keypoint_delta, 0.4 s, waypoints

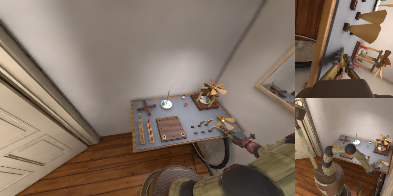R 632 784 397, -16 50 85, -42 -82 39, 2. Base. Camera 826, 0 72 69, 100 0 0

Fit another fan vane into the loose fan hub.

R502500502498497503502504499 B500500500
